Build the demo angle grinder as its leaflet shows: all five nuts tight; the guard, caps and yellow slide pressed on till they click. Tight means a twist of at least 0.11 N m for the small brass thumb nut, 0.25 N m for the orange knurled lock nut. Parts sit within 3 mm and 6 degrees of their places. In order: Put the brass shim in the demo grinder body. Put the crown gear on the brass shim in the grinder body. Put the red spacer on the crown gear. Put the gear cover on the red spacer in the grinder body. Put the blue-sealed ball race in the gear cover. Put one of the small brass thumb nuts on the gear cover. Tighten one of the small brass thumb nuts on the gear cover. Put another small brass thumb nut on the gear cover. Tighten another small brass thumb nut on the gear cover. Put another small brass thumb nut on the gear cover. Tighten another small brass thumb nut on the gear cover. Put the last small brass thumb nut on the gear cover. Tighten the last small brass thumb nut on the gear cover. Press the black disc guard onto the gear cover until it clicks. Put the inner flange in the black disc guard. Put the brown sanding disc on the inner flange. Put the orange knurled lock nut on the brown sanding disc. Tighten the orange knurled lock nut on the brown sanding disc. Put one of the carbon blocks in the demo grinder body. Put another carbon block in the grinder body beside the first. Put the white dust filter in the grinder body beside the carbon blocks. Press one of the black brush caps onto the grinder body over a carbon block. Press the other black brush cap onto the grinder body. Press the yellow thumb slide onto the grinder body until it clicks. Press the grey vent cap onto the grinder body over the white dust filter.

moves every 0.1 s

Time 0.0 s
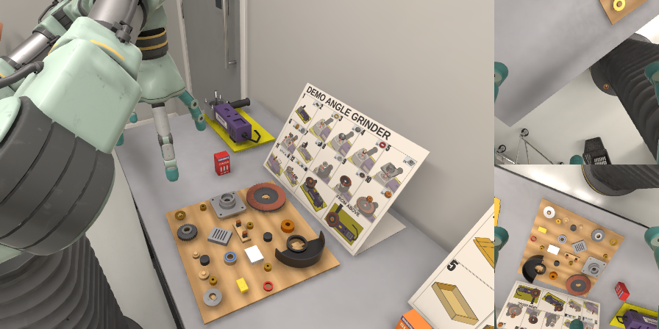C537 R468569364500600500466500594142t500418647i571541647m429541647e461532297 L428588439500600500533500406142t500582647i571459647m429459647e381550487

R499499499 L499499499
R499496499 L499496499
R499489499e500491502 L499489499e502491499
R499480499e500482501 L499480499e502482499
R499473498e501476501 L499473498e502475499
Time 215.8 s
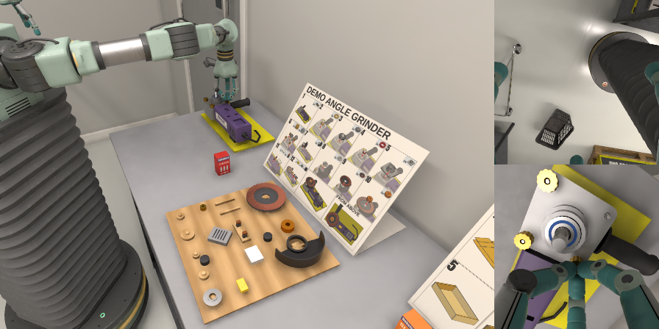C537 R483633541500600500588500547003t500491646i508505647m492505646e457561476 L294576562500600500595500468142t500582647i571459647m429459647e227538555

hold
hold
R499505499
R499511499500504500500
R499510499500522500500
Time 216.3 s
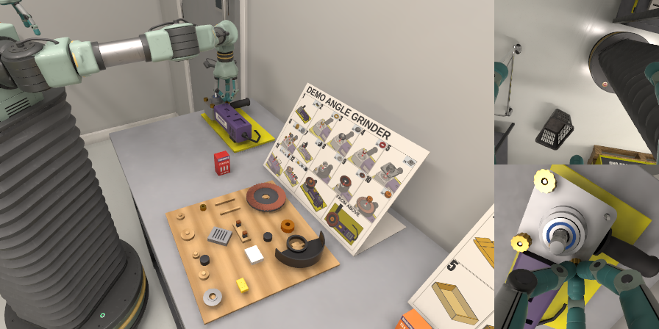C537 R483634542500600501590499544002t500491646i508504646m492504646e457562477 L294576562500600500595500468142t500582647i571459647m429459647e227538555

R498508498500542500500
R499508498499556500500
R499508498499561501500i501501501
R499508498500562501500m500500501
R498508498500561501500
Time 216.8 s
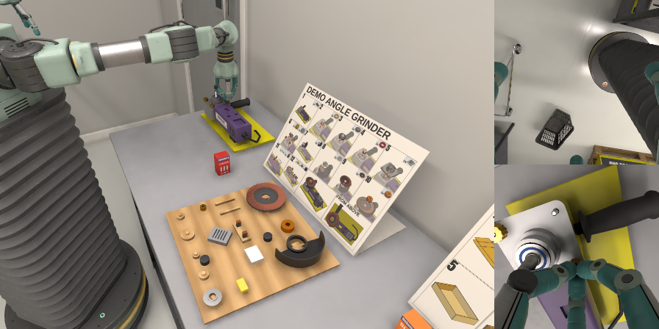C537 R483634541500600501591500458002t500491646i508504646m492505646e457563477 L294576562500600500595500468142t500582647i571459647m429459647e227538555

R498508498499561500500t500499500
R498508498499561500500i501502501
R498508498499562500500m499499502e498503503
R498508498500562501500i500502502
R499508499500561501500
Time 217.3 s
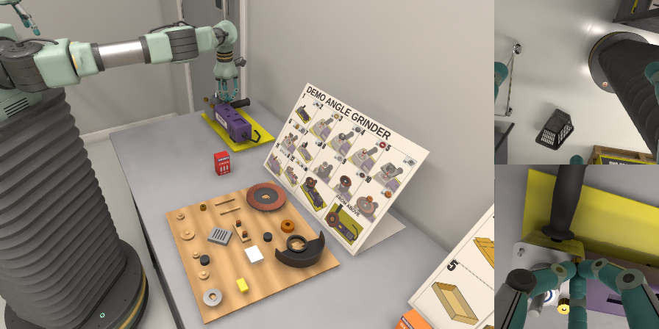C537 R483634541501600500524500403003t500491646i509505646m493505646e457564476 L293577562500600500595500468142t500582647i571459647m429459647e227538555

R499508499500561501500
R499509498500561500500
R499509498500561500500m497499501
R499509499500561501500i499502501
R499510499500558501500
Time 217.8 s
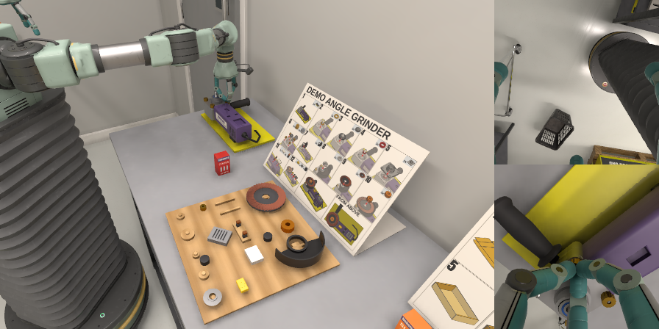C537 R483634541500600501426501432001t500490646i508503646m495505646e457565476 L293576562500600500595500468142t500582647i571459647m429459647e227538555

R497514499499540501500m495499502
R496518499499519500500i500505502m494499502
R497520499m493499502
R498522499499504500500i499507503m492500503
R498522500499519501500t500501500i500508504
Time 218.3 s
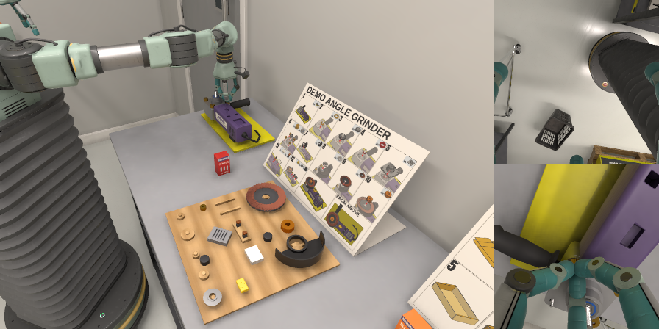C537 R483635541501600501410501456001t500490646i509500645m495504645e457567476 L293576562500600500595500468142t500582647i571459647m429459647e227538555

R498522500499537501500i500509504m491500504
R498522500499549501500i500510504
R499522500499553501500t500502500m490501504
R499522500499554501500i500511505m489501505
R499522499499555501500i500512505m488501505
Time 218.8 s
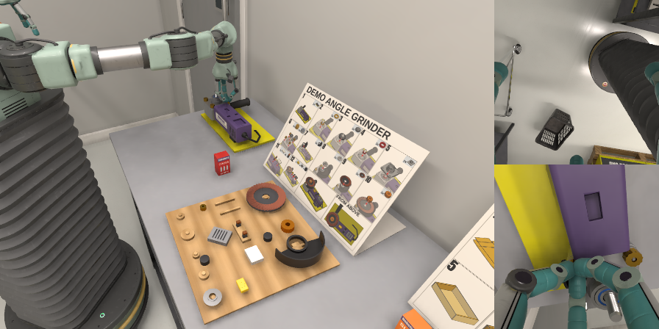C537 R482635541501600501405501533000t500491646i509499645m495504645e457568476 L293576562500600500595500468142t500582647i571459647m429459647e228539555

R499522499499555502500i500513506m487501506
R499520499499551502500i501514506m487502506
R503502500500486500500i501516506m486502506
Ri502517506m486502506
Rt500501500i503518506m486502506
